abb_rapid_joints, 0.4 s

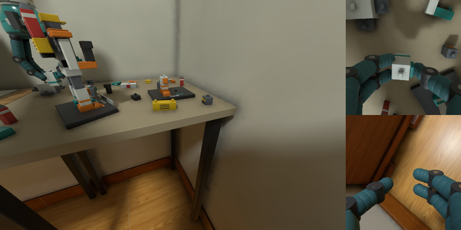R joints 41 -11 146 43 86 23 88, -127 -243 275, -62 -1 -78, 52 74 -42, 25, tips 0 -22 145, 12 21 147, -12 21 147. L joints 124 81 -102 92 -74 76 -43, 555 334 857, 0 0 -100, 23 -97 0, 21, tips 0 19 144, 12 -19 146, -12 -19 146. Torso joints 370. Base. Head -3 29. Camera 184 -4 918, 87 -4 -49, -4 -100 0
T_ROB_R: MoveAbsJ [41.2,-11.4,146.2,43.5,86.1,23.5,88.4], vmax, fine, tool0;
T_ROB_R: g_MoveTo 25.4;
T_ROB_R: Set_thumb [0.0,-22.0,145.5];
T_ROB_R: Set_index [11.5,20.5,146.6];
T_ROB_R: Set_middle [-11.5,20.5,146.6];
T_ROB_L: MoveAbsJ [124.1,80.8,-102.0,91.7,-74.1,75.7,-43.1], vmax, fine, tool0;
T_ROB_L: g_MoveTo 20.7;
T_ROB_L: Set_thumb [0.0,18.9,144.4];
T_ROB_L: Set_index [11.5,-18.8,146.4];
T_ROB_L: Set_middle [-11.5,-19.2,146.3];
Set_torso [370.4];
Set_base [0.0,0.0,0.0];
Set_head [-2.6,29.4];

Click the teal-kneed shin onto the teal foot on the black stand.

T_ROB_R: g_MoveTo 25.7;
T_ROB_R: Set_thumb [0.0,-21.4,145.9];
T_ROB_R: Set_index [11.5,20.6,147.0];
T_ROB_R: Set_middle [-11.5,20.6,147.0];
T_ROB_L: MoveAbsJ [122.9,95.3,-97.9,108.0,-77.1,78.3,-80.8], vmax, fine, tool0;
T_ROB_L: g_MoveTo 6.2;
T_ROB_L: Set_thumb [0.0,-6.1,132.4];
T_ROB_L: Set_index [11.5,2.2,138.4];
T_ROB_L: Set_middle [-11.5,0.8,138.3];
Set_base [-0.1,0.1,0.0];
